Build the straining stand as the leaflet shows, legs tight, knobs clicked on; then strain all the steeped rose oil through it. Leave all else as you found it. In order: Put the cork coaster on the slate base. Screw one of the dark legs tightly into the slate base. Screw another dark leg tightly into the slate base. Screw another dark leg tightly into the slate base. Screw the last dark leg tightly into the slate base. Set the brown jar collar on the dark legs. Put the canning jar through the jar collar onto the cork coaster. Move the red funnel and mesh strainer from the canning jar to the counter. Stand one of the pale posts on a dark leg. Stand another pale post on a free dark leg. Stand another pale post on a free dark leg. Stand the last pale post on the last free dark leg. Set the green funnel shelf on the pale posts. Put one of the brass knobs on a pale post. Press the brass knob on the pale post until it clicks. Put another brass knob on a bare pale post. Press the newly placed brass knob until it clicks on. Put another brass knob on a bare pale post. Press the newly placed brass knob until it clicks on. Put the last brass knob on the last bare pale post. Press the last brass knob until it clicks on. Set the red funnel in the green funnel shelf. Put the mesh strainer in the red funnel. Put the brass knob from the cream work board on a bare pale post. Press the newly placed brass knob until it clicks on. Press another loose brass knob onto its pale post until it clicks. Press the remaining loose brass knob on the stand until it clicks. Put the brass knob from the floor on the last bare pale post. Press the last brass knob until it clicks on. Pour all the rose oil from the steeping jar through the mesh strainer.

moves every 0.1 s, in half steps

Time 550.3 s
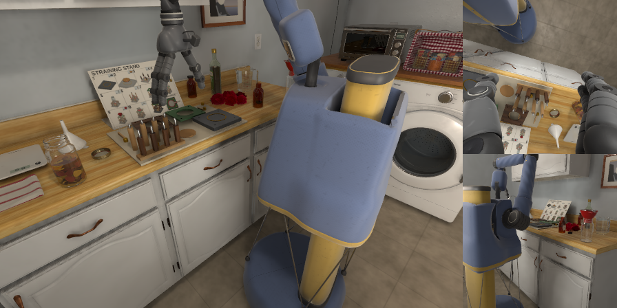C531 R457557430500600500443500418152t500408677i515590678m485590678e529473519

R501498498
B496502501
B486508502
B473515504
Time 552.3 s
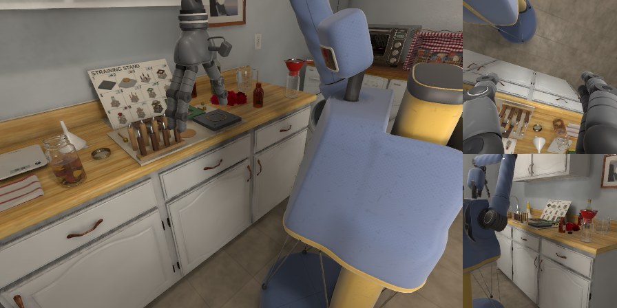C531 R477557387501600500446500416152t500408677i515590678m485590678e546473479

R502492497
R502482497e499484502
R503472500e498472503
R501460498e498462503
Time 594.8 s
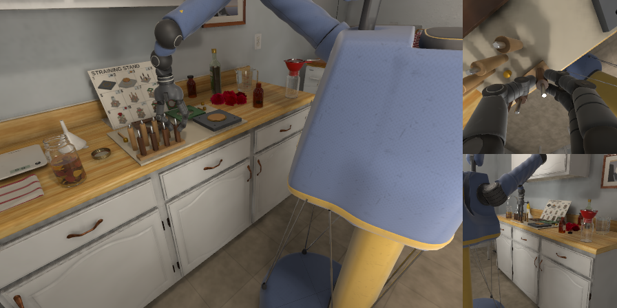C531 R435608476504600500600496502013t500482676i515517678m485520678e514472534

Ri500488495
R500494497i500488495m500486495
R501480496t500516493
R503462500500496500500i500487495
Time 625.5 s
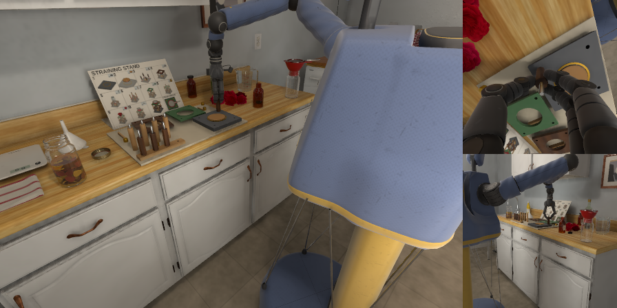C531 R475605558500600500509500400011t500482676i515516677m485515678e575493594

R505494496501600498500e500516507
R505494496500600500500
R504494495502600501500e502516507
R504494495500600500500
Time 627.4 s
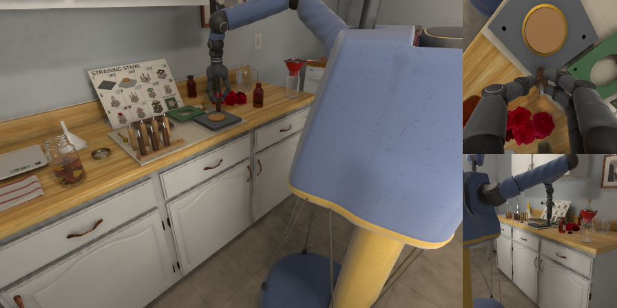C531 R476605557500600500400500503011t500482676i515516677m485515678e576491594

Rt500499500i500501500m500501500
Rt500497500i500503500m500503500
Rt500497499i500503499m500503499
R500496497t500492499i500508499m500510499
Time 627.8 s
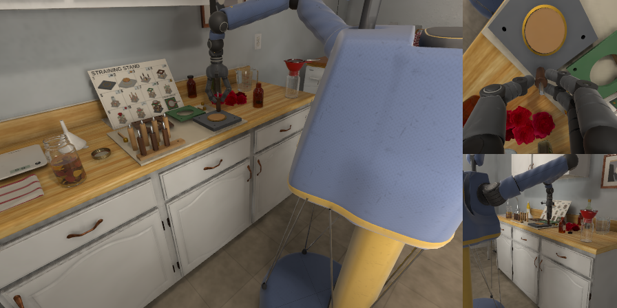C531 R476605557500600500400500503018t500478676i515519678m485518678e576491594

Rt500490500i500511500m500513499
Rt500493501i500508501m500510500
Rm500505501
Rm500500501
hold
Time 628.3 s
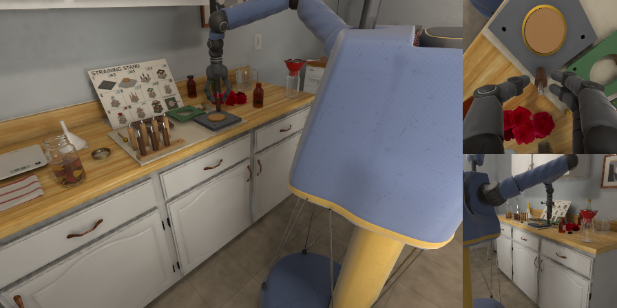C531 R476605557500600500400500503036t500470677i515528678m485529678e576491594

Rm500499500
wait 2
R501480496
R501462496e508482493
R501450496500498500500e508474489
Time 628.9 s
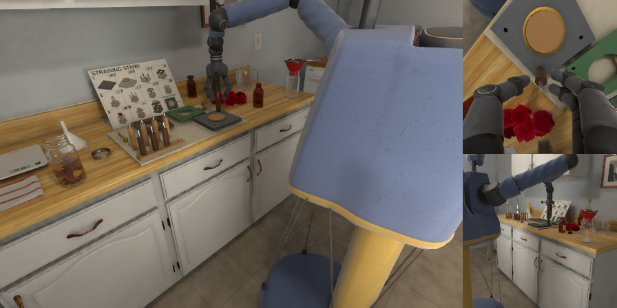C531 R476602557500600500400500503036t500470677i515529678m485528678e576489593

R499450494500494500500e508458479
R498446486500476500500e504444468
R495438474502454501500e502444467
R485440451502434501500e488452466
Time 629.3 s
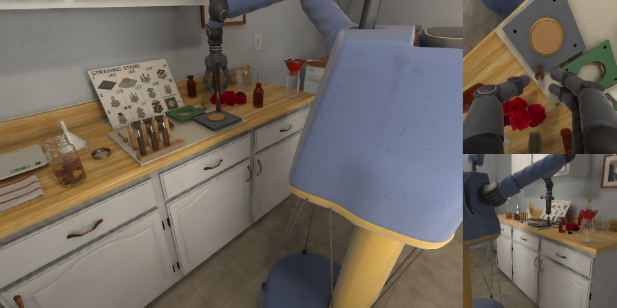C531 R475591555500600500401500486036t500470677i515529678m485528678e578478587

R473448432500420500500e470458463
R461460418500414500500e457460457
R456472409499412502500e448466456
R452482404499412502500e439482461
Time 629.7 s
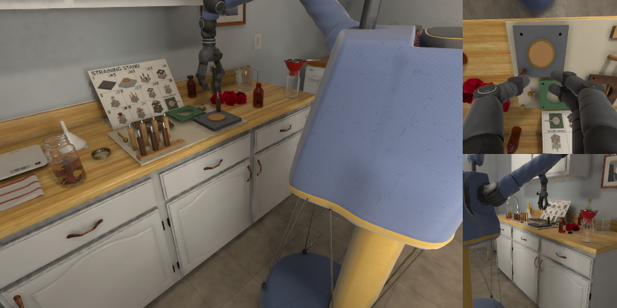C531 R468583539499600500426499432036t500470677i515529678m485528678e570469578

R450486400499412502500e430490463
R448492396499412502500e427490455
R446498392499412502500e424484445
R445502391499414502500e421484435
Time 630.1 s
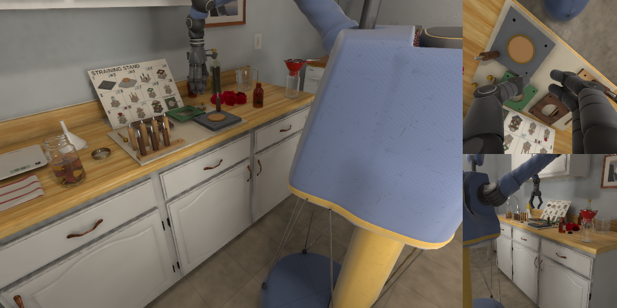C531 R458581518499600499481499402036t500470677i515529678m485528678e554465567

R442502391497414500500e420484430
R442506391497412500500
R441508393499412502500
R439510394499412502500e422490414
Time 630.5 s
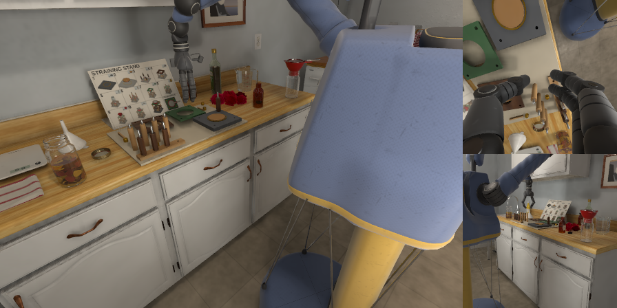C531 R445583495501600498543498410036t500470677i515529678m485528678e537461550

R437512397499414502500e424490405
R438514406499420502500e430496410
R444518418500428500500e437504417
R452520434500438500500e446506429
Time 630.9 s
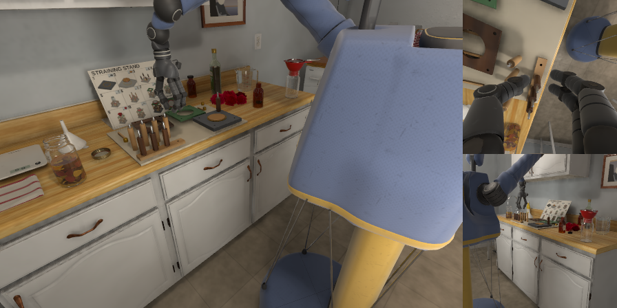C531 R433587476503600499586497449036t500470677i515529678m485528678e523459530

R460520447499450502500e456508442
R468518463499464502500
R478514476499476502500
R490506487499488502500
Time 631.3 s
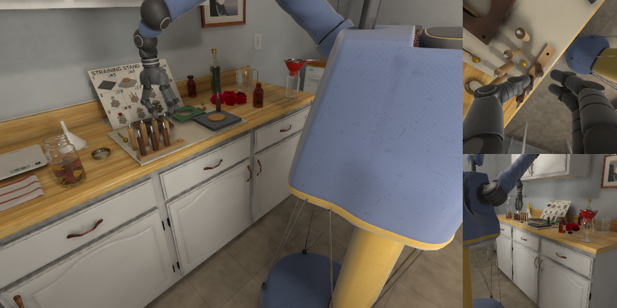C531 R426591468504600499597496475036t500470677i515529678m485528678e516461519

hold
hold
hold
hold
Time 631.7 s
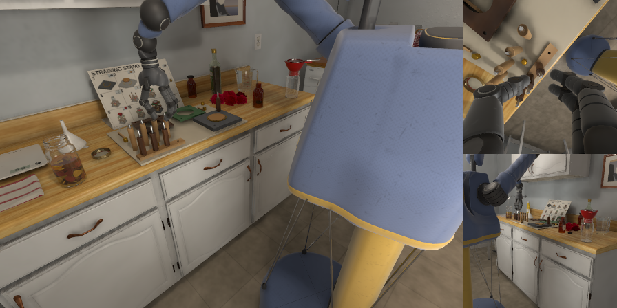C531 R425591467503600499597497477036t500470677i515529678m485528678e515461519

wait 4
R500500497
hold
hold
hold
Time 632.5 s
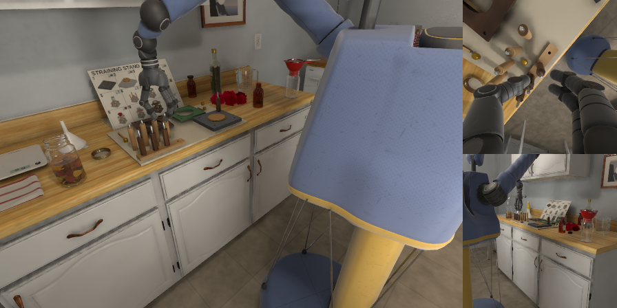C531 R425592467503600499597497477036t500470677i515529678m485528678e515461520

R502522497t500505500i500496500m500495500
R502548497i500495500
R502564497t500506500i500495500m500495500
R501560498t500506500i500495500m500494500
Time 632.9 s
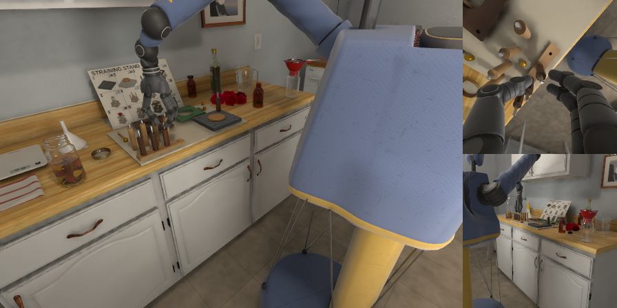C531 R425600467503600499597497477027t500474677i515524678m485524678e512466521

R502548497t500505500i500495500m500495500
R502534497t500505500i500495500m500495500e484518498
R502516497t500505500i500495500m500494500e491508496
Rt500505500i500495500m500494500e494506498
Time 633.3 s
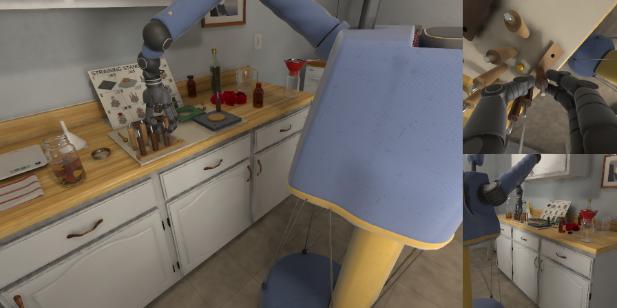C531 R425608467503600499597497477016t500480677i515519678m485519678e509469521

Rt500501500i500499500m500499500
Rt500508497i500495498m500495498
Rt500515493i500490496m500489495
Rt500520490i500485494m500485493
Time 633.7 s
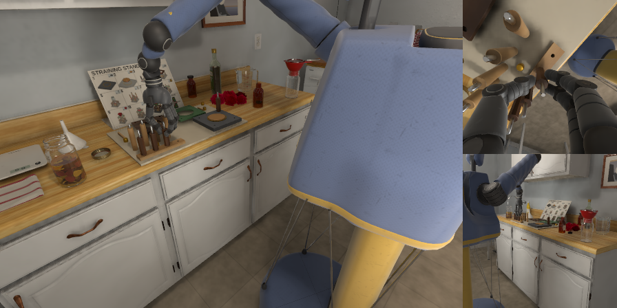C531 R425608467503600499597497477013t500482677i515518678m485517678e509469522

R501494498t500519491
R501480498i500485494m500484494
R503464500500496500500
R512452507500486500500
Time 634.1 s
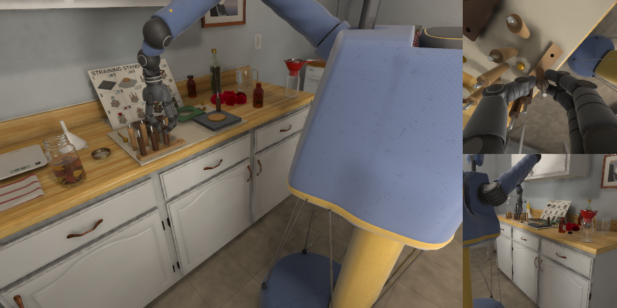C531 R426604468503600499597497478012t500483676i515517678m485517678e511467522

R527452520500472500500
R550458543502450501500
R571466561502430501500e568442519
R586476572501420498500e579440522
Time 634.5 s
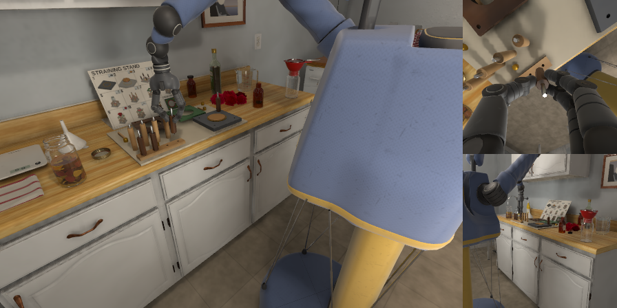C531 R435596476502600500599498511012t500483676i515517678m485517678e522457525

R591484576501416498500e581446526
R592490577501416498500e581454529
R591492576501416498500e581456526
R591494576501416498500e581460526
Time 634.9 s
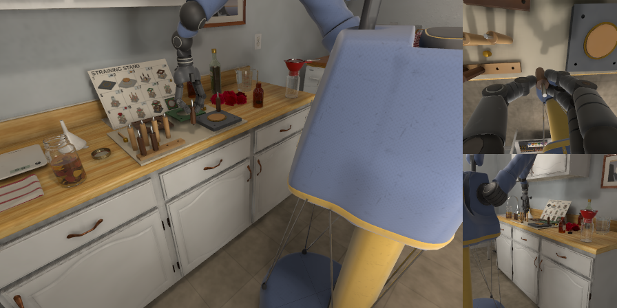C531 R454594493502600502575497566012t500483676i515517678m485517678e540446530

R591496576501416498500e581464526
R592498577501416498500e582468527
R592500577501418498500e582474527
R591500576501418498500e582478527
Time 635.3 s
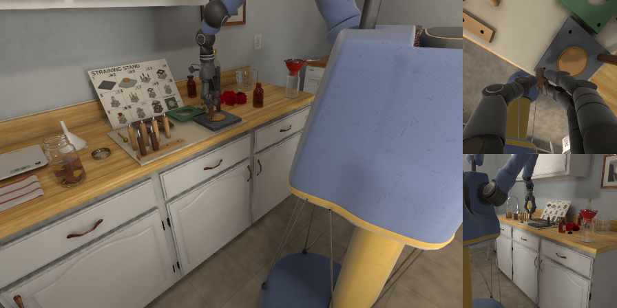C531 R473594510500600503525497597012t500483676i515517678m485517678e559439536

R591502576501420498500
R584502571500426500500e583504560
R576504562501434498500e579526585
R563506553503446500500e568546596
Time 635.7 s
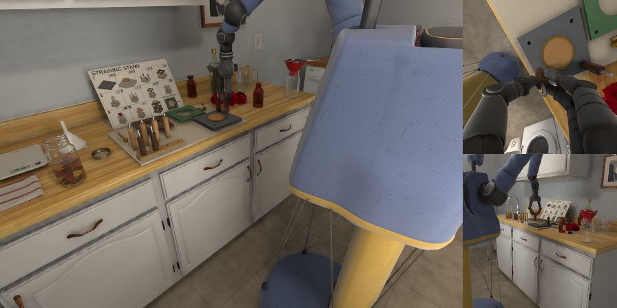C531 R490595526498600503472497596012t500483676i515517678m485517678e577439548

R549508542503456500500e557554591
R536506529501468498500e541546571
R524504518501480498500e525532546
R512500507501490498500e510516523
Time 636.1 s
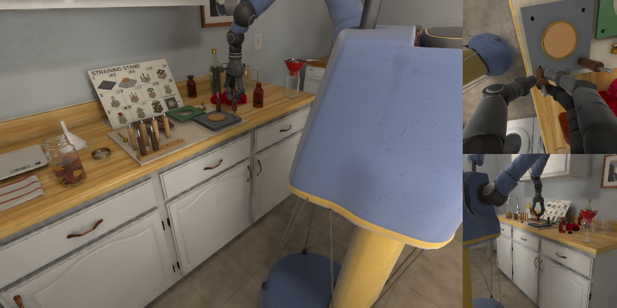C531 R498597533497600502450497586012t500483676i515517678m485517678e587447563

Re501508508
hold
hold
hold
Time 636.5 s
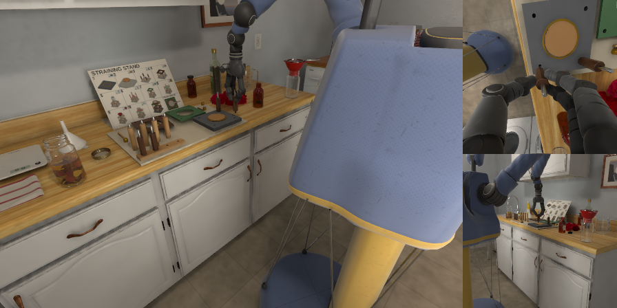C531 R499597534498600503448497585012t500483676i515517678m485517678e588448563

hold
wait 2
R499502494502500501500e496510509
R499506494504500501500e491516516
R498508496e490518517
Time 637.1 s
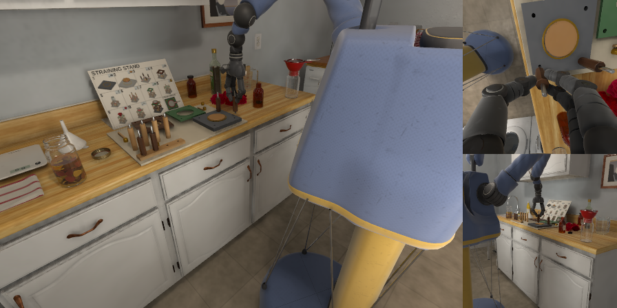C531 R499598533498600504448496585012t500483676i515517678m485517678e586449564

R496508495e490518517
R498508493503500502500e490518517
R498510493e490518517
R499508494e491520518
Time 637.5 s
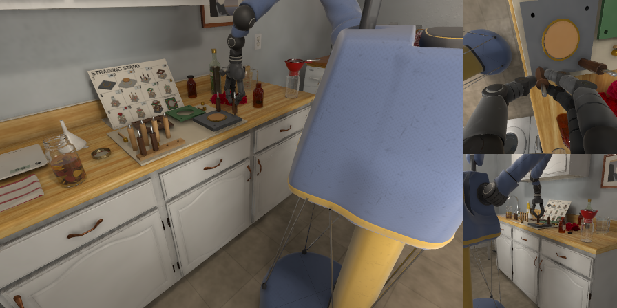C531 R498600533497600505448494585012t500483676i515517678m485517678e584452567

R498508496503500500500e492524521
R500510497e492524521
R500510497t500517493m500484493e493524520
R500508497e496520519
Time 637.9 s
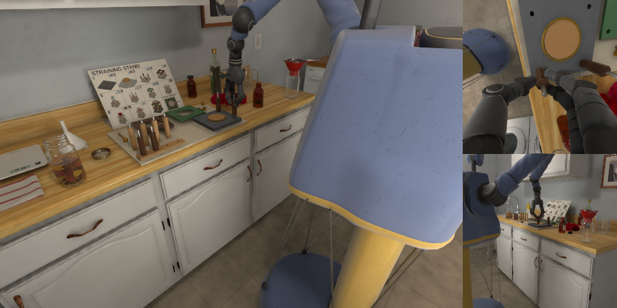C531 R498603533497600507448493585012t500483676i515517678m485517678e582456570

R501510496e496522519
R501510496e496520519
R501498498e502504504
R501496498
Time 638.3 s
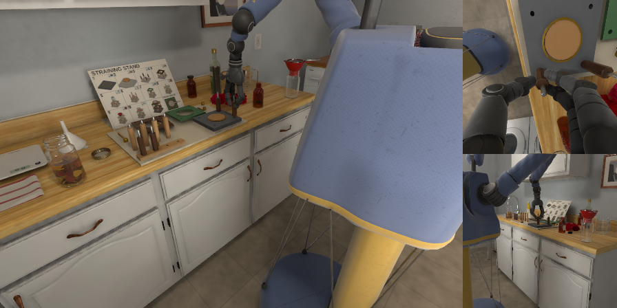C531 R498604533497600507448493585012t500483676i515517677m485517677e582458572

hold
hold
hold
hold
R504482498e517516520
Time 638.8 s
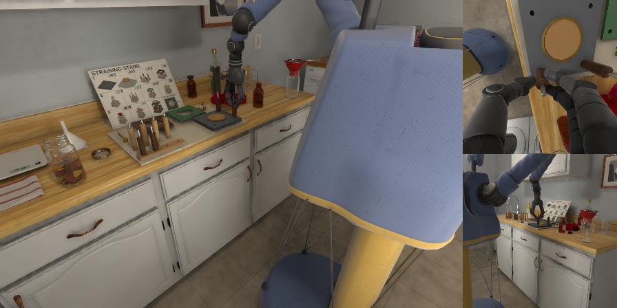C531 R498604533497600507448493585012t500483676i515517677m485517677e582458572

R506468499e529526532
R509466502e530526533
R510476503e524522525
R506486499
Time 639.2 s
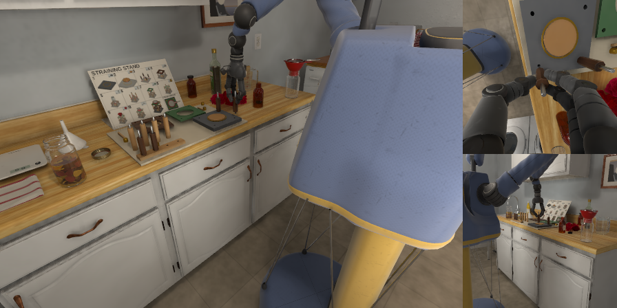C531 R499598534497600506448493585012t500483676i515517677m485517677e587462577

hold
hold
hold
hold
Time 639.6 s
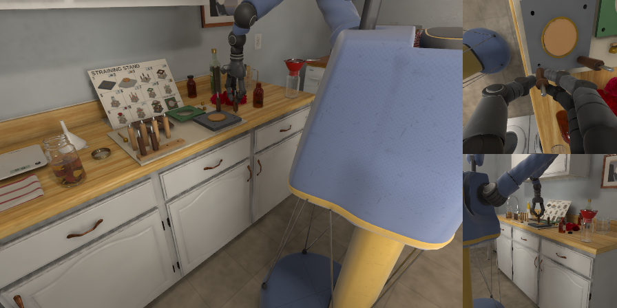C531 R499598533497600507448493585012t500483676i515517677m485517677e587462577

hold
hold
hold
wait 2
R500500497
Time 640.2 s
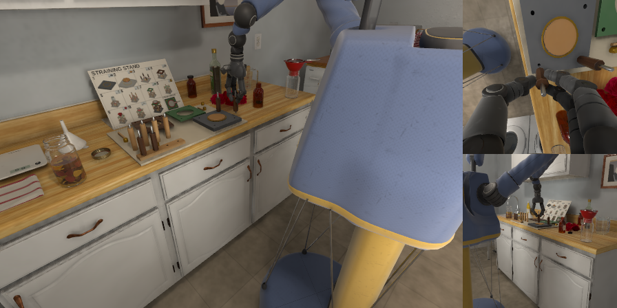C531 R499598534497600507448493585012t500483676i515517677m485517677e587462577

R498504496499500502500e500520517
R496506495497500500500e498528523
R496508495e495528524
R495506494498500499500e493526520
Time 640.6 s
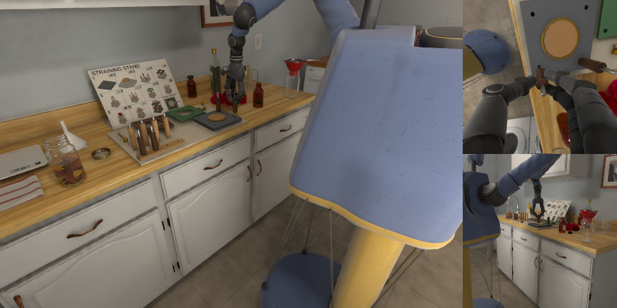C531 R498599533497600505448494585012t500483676i515517677m485517677e586466580

R496506492e493528520
R495508494e494528521
R496508495499500502500e496528519
R500510497e497528520
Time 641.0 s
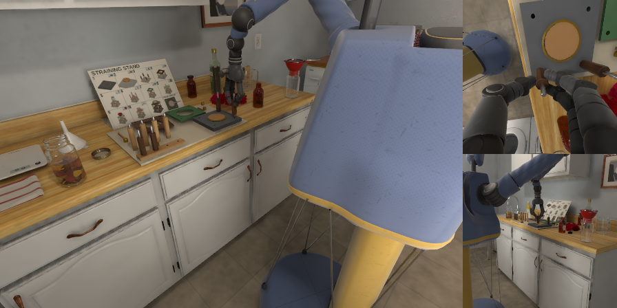C531 R497601532497600504448495585012t500483676i515517677m485517677e584470583

R502510497e497526518
R501510496e496524515
R501508496e495526514
R500508497
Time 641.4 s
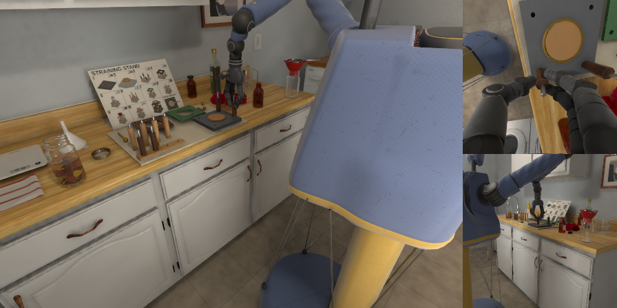C531 R497604532497600504448495585012t500483676i515517677m485517677e583474586

R501510498
R500508497
R501508496
R500498497
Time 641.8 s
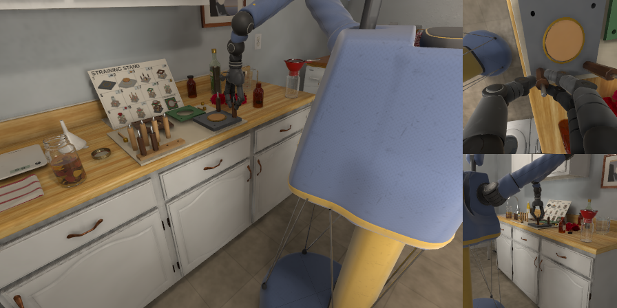C531 R497605532496600504448495585012t500483676i515517677m485517677e583476587

hold
hold
hold
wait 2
R500498497500522500500
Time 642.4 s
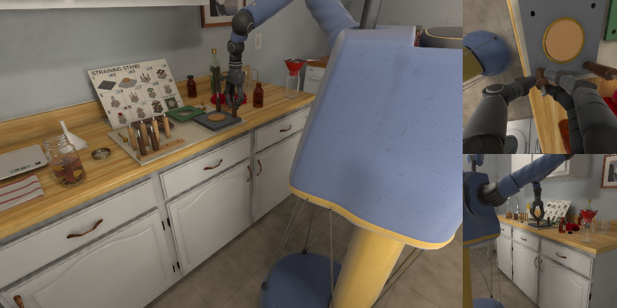C531 R497605532497600504449495586012t500483676i515517677m485517677e583476587

R500498497500548500500
R498498496500574500500e489506502
R498498496500590500500
R497498498500598500500e490508503
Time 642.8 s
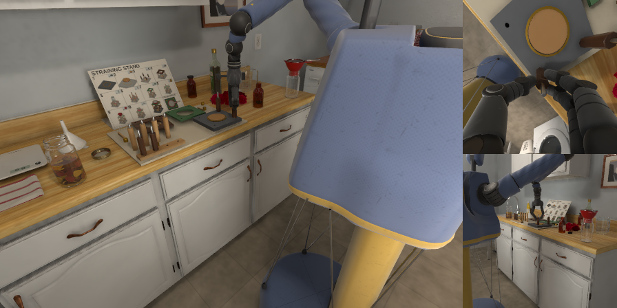C531 R497605532499600505502495600012t500483676i515517677m485517677e580477587

R497498498499600502500
R497498498499600502500e494512505
R497498500500600500500
R497498500500602500500e495514506
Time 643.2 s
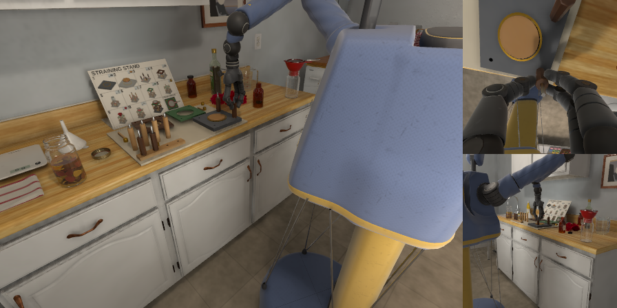C531 R496605533502600504567496574012t500483676i515517677m485517677e578478587

R498498499500602500500
R500498500499604502500e506518512
R499498502499604502500
R502498501500602500500e508518513
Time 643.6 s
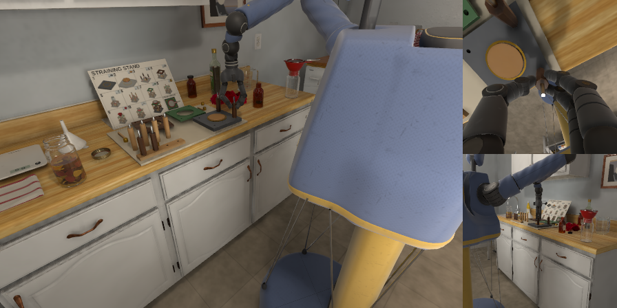C531 R496605533503600501600497508012t500483676i515517677m485517677e579481589

R502498501500600500500
R502498501500600500500e511520516
R502498501500600500500
R503498500500600500500e514520515
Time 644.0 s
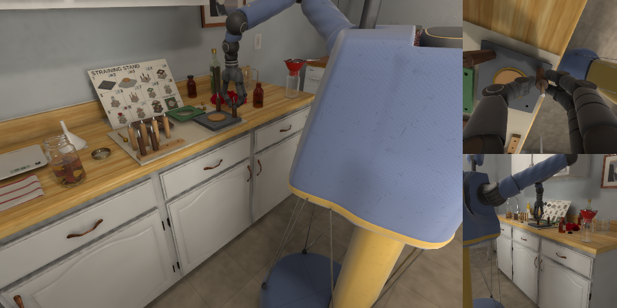C531 R496605534503600499580497440012t500483676i515517677m485517677e580485592

R503498500499600502500
R506498499499602502500e520518513
R506498499500600500500
R504498498500600500500
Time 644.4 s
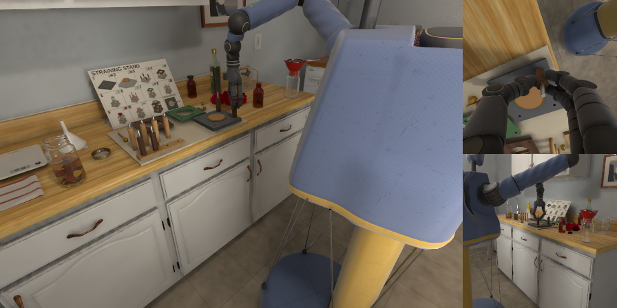C531 R497605534500600497521497402012t500482676i515517677m485517677e583488594

R504498498500600500500e515518514
R505498496500600500500
R504498495500598500500e511512508
R504498495499596502500
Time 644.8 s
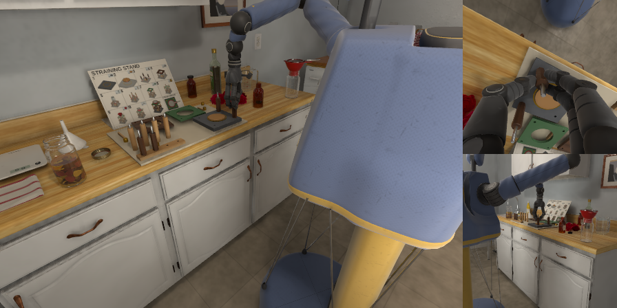C531 R497605534498600497452497413012t500482676i515517677m485517677e585491596

R504498495499596502500e511510506
R504500495500598500500
R502498494500596500500
R502498494500596500500e501510506
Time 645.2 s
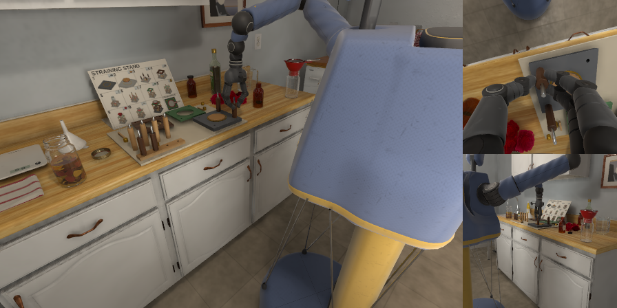C531 R498606534496600499407496464012t500483676i515517677m485517677e586492597

R502500494499584502500
R501498496500550500500
R502498497500518500500
hold
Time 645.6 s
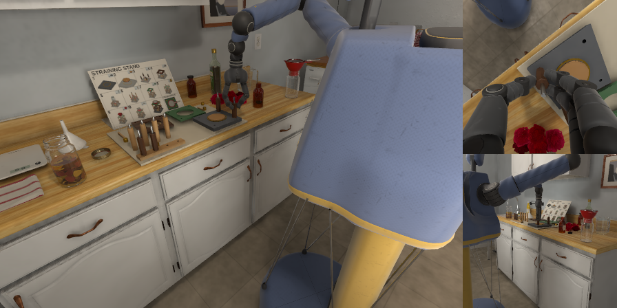C531 R498606533496600500400496495012t500483676i515517677m485517677e585493597

hold
Rt500512496i500490497m500490497
R500498497500496500500t500503499i500498499m500498499
R501498498500488500500t500499500i500501500m500501500
R501500498500476500500t500498500i500502500m500502500e507498500
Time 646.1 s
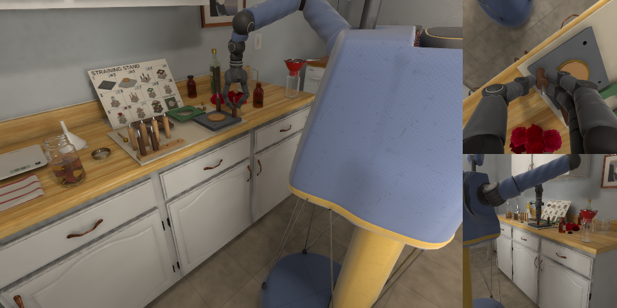C531 R498605533496600500401496489015t500481676i515519678m485518678e586493597

R498500499501448498500t500497500i500503500m500503500
R498498499501420498500t500496500i500503500m500503500
R498498499501406498500m500503499e502500501
R498496499503404500500i500501500m500502500
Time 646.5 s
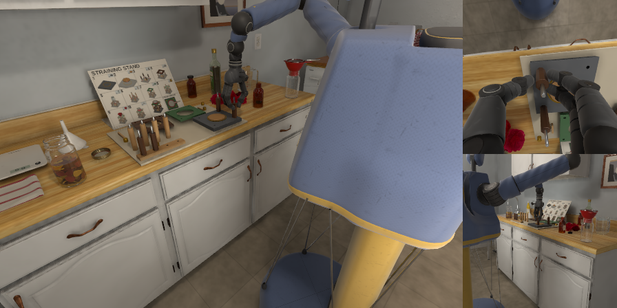C531 R498606534497600499422497437022t500477677i515522678m485521677e585492596

R497496498503402500500m500501500e496492495
R497496498503402500500t500499500
R497496498503402500500i500501500m500501500e495490494
R500496497504402498500t500499500
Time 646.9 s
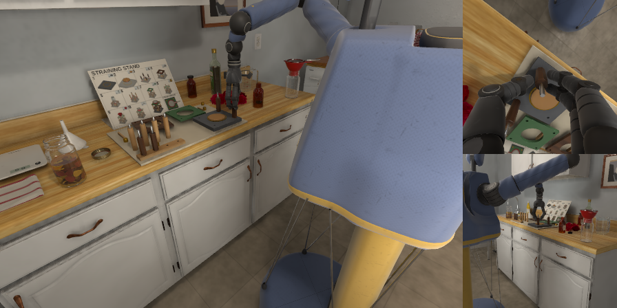C531 R497605534499600499482499402023t500476677i515522678m485522678e584489595

R500496497504400498500t500499500
R498498496503398500500e496492495
R498498496502398501500
R499496494502400501500e502490494
